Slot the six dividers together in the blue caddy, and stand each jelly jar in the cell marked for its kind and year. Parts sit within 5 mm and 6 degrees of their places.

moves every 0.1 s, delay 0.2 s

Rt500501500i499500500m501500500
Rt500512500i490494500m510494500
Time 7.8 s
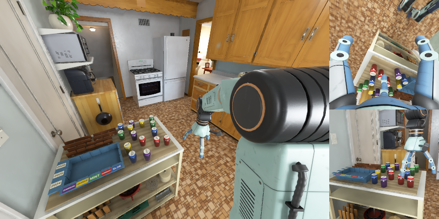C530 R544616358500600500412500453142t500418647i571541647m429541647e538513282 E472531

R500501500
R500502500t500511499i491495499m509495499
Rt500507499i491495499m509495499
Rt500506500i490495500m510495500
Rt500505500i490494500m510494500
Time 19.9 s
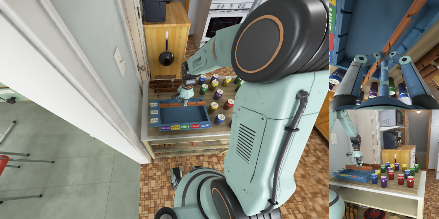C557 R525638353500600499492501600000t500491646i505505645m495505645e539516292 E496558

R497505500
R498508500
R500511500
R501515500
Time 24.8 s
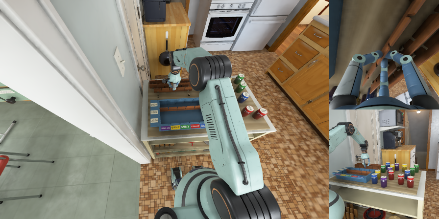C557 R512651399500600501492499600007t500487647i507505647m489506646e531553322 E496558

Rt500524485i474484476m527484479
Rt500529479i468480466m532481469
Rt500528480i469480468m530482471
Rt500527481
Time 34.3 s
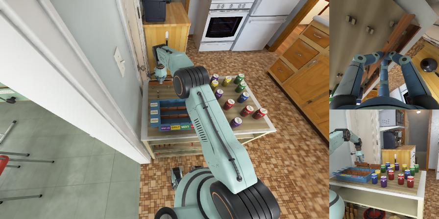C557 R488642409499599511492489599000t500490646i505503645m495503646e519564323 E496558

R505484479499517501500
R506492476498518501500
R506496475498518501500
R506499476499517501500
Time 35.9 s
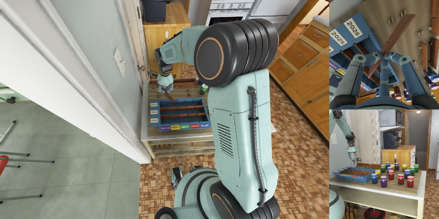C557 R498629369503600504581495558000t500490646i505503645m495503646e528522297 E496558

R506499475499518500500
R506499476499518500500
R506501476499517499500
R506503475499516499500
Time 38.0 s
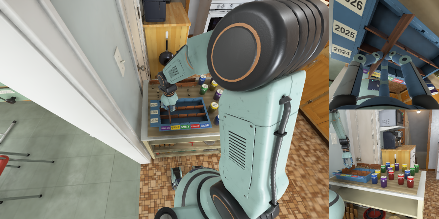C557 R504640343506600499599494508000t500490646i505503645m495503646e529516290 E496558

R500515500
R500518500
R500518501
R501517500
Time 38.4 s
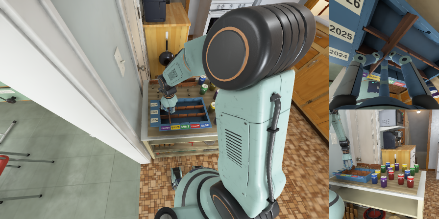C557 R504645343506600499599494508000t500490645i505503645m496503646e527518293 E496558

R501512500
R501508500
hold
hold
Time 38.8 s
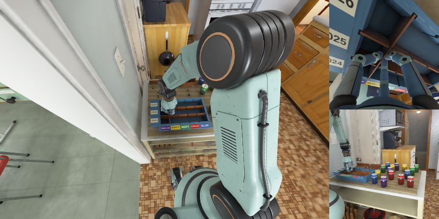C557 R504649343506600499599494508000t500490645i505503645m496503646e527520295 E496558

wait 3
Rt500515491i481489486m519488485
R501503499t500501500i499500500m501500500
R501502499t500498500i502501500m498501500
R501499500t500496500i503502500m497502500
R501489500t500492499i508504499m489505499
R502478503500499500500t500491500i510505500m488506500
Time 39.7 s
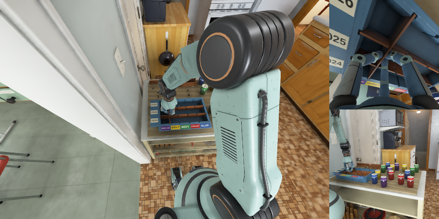C557 R504649343506600499599494508004t500487646i507505646m494505646e527520295 E496558

R507475515500495501500t500494501i508504501m491504500
R513480527500491501500t500500501i504502501m496502501
R515488531499486500500
R514495527499483500500
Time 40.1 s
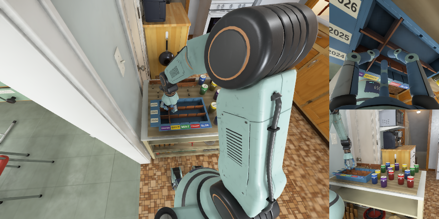C557 R507640349505600499599495515023t500479647i516510646m483510646e530518293 E496558

R512499524500483501500m501499500
R512500524500482501500
R513500524500482500500
R512501525500483500500
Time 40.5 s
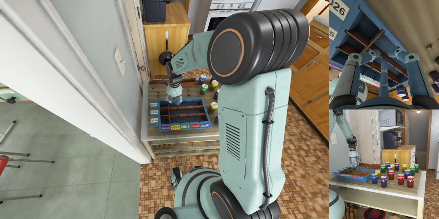C557 R512639361504600499591496541022t500481647i516510646m484510647e532521298 E496558

R512501525500483501500
R512501524500482501500
R512500524500482500500
R512500524500482500500
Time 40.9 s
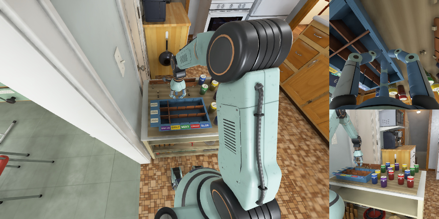C557 R517639370503600500580497560021t500481647i516510646m484509647e534525302 E496558

R512500525500482501500
R512500524500483501500
R512500524500483500500
R512500524500483500500
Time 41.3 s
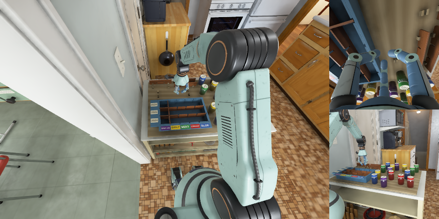C557 R523639382502600500558499582021t500481647i516510646m484509647e537532309 E496558

R513501524500482501500
R512501524501482501500
R512500524501483500500
R512500524500483500500
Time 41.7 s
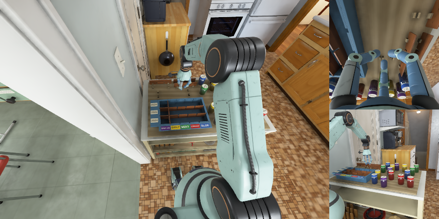C557 R528639393501600501534499594021t500481647i516510646m484509647e539539315 E496558

R512501524500482500500
R512501524501482501500
R513502526501483501500
R514504527501485500500
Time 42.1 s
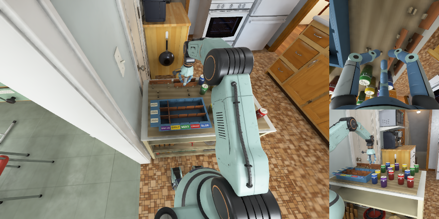C557 R533639402501600501511499599021t500481647i516510646m484509647e541546320 E496558

R511507522500490500500
R506508514500496500500
R503506507
hold
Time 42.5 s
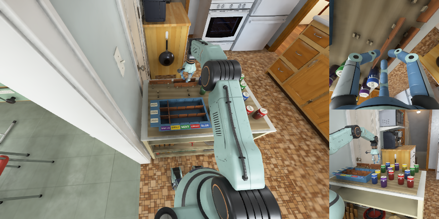C557 R538642413500600501492499600021t500481647i516510646m484509647e544562327 E496558

hold
hold
hold
R499511500
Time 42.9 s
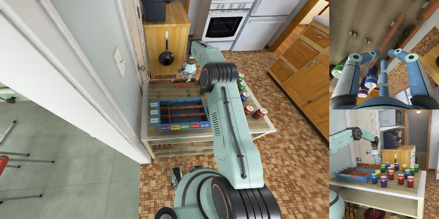C557 R538642413500600502492498600021t500481647i516510646m484509647e544563327 E496558

R499521500t500505500i497498500m504498500
R499522500
R500516500t500505500i497498500m504497500
R500510499t500505500i496498500m505497500
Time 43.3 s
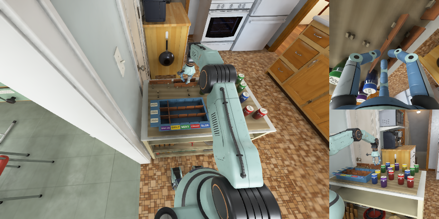C557 R538648413500600501492499600018t500483647i515509646m485508647e544565328 E496558

Rt500505500i496498500
Rt500505500i496498500m505497500
Rt500500499i496497500m500500499
Rt500499499i496497500
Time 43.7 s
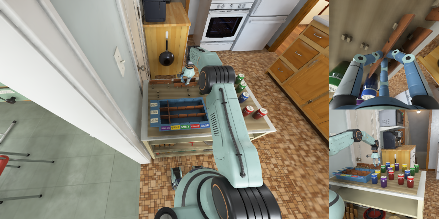C557 R538651413500600502492498600008t500489647i511507647m490506647e544567328 E496558

Ri496497500
Rt500506497i494496496m507495496
Rt500519490i481488485m521487486
R500498500t500528482i471482473m531482474
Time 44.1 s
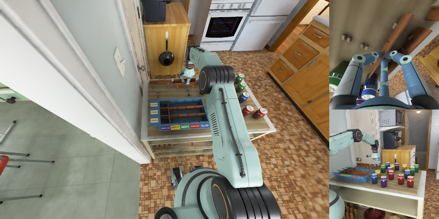C557 R538651413500600502492498600006t500487647i507505647m490506646e544567328 E496558

R500489500t500530479i470481469m532481469
R500477500i469481469m531481470
R500463500500502500500t500528480
R500456497500504500500
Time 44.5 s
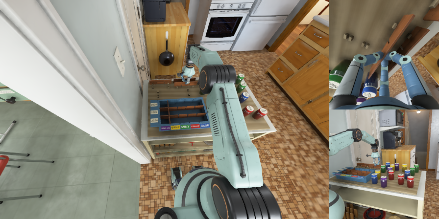C557 R538646413500600502492498600000t500491645i505504645m495504644e544564328 E496558

R502464489500510500500
R503475481499516500500
R504486476499518500500
R504493473500519500500
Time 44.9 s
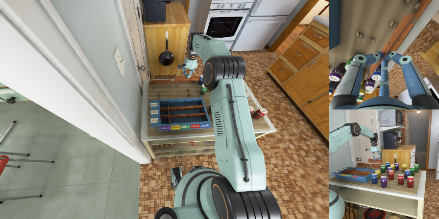C557 R538631409500600502507498600000t500491645i505504645m495504644e544552323 E496558

R505497472500519500500
R505499472499519501500
R504500473499519501500
R504500473499519500500
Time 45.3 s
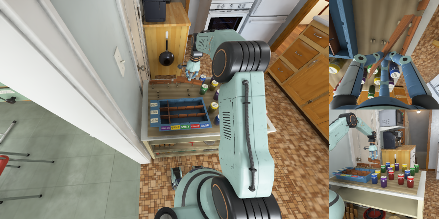C557 R540629397500600501534499594000t500491645i505504645m495504644e545537315 E496558

R504499472499519500500
R504499472500519500500
R505499472500519500500
R505500473499519500500
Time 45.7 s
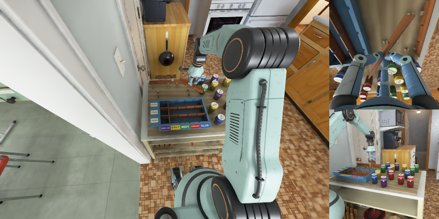C557 R542629386500600501557499582000t500491645i505504645m495504644e546530309 E496558

R504500474499518500500
R504500473500519500500
R504499472500519500500
R505499472499519500500
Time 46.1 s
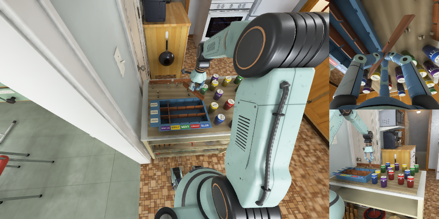C557 R544629373500600501580499560000t500491645i505504645m495504644e547520299 E496558

R505500473499519500500
R504500473499519500500
R504500473500518500500
R505502472500518500500
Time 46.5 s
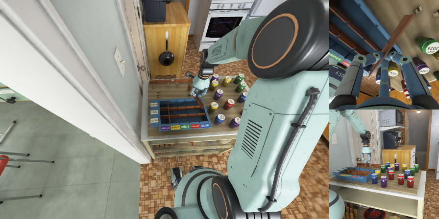C557 R546629361500600500594500534000t500491645i505504645m495504644e548514291 E496558

R505507472499516500500
R504512473499513500500
R502514482500507500500
R501512492500502500500
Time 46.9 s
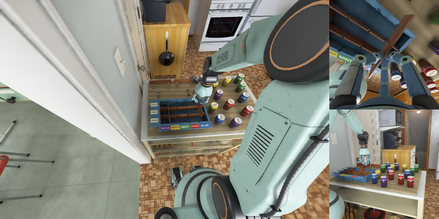C557 R549632349500600500599500510000t500491645i505504645m495504644e548510285 E496558

R501507498
hold
hold
hold
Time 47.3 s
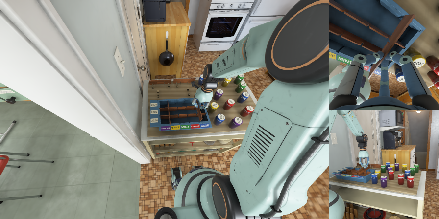C557 R549635346500600500600500508000t500491645i505504645m495504644e548511285 E496558

hold
R498504500499500499500
R497508500
R498510500499501500500
R499509500
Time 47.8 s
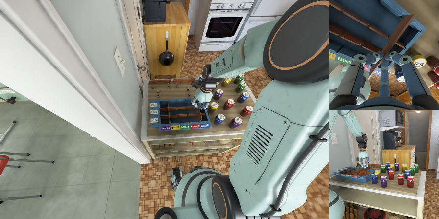C557 R548637346501600499600499509000t500491645i505504645m495504644e548512287 E496558

R500506501500500500500
R499505503
R499507502
R500511500
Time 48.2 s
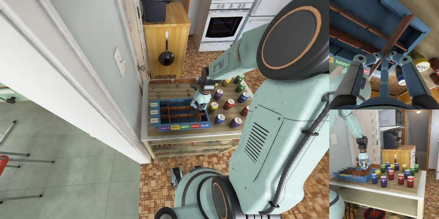C557 R548640347501600499600499508000t500491645i505504645m495505644e548513290 E496558

R500515499
R500518500
R500518501
R500517500
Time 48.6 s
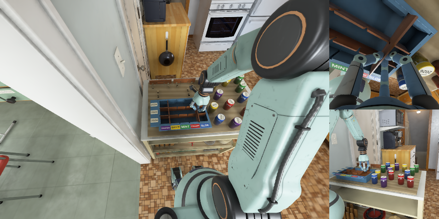C557 R548644347501600499600499508000t500491645i505505645m495505644e548515292 E496558

R500512500
R500507500
R500505499
Rt500527481
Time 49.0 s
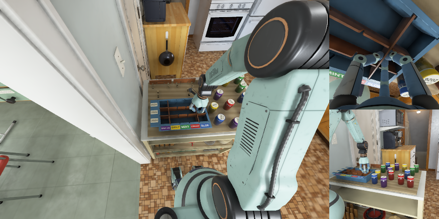C557 R548650347501600499600499508000t500491645i505505645m495505644e548518296 E496558

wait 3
R500504499t500515492i482489487m517489487
R500503499t500499500i499500500m501500500
R500502499t500498500i502501500m498501500
R500500499t500496500i503502500m497502500
R499489500t500493500i508504500m492503501
R497478504500499500500t500492500i510504500m489504501
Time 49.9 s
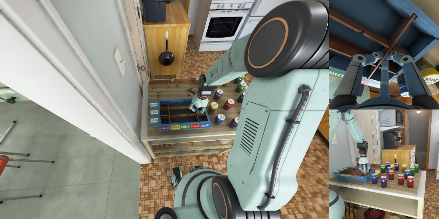C557 R548649347501600499600499508003t500488646i507506646m495506644e548517295 E496558

R487476516501495500500t500495501i508503501m491503502
R477480527502491500500i504501501m495501501
R475489530502487500500m498500501
R478497528502484500500
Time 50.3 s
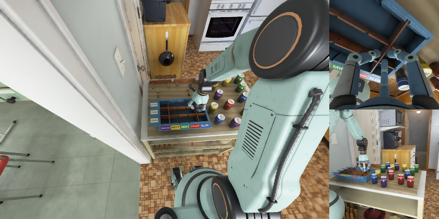C557 R544641352501600500599499513021t500481646i516510646m485510646e546515293 E496558

R479500526503482500500
R479500525504482500500
R479500525504482500500
R479500525504482500500
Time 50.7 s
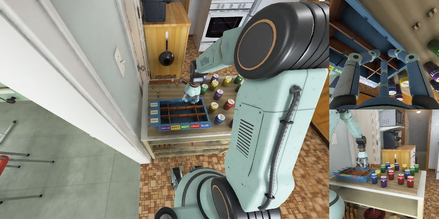C557 R534639363501600504593498537022t500481647i516510646m483509646e542519298 E496558

R479500526504482499500
R479501526503482499500
R479500525503483499500
R479500525504482499500
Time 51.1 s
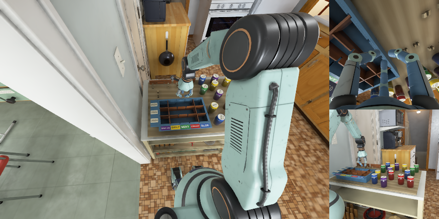C557 R526639373500600509581495558022t500481647i516510646m483509646e539523301 E496558

R479500525504482499500
R479500526504482498500
R479501525504482498500
R479501525504483498500
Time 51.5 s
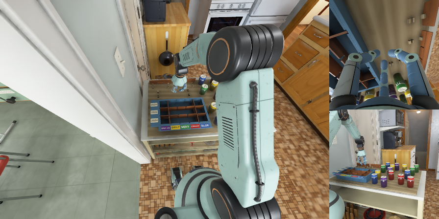C557 R515639386499599514560489579022t500481647i516510646m483509646e534531308 E496558

R479500525504483497500
R479500525504482497500
R479500525504482497500
R479500526504483497500
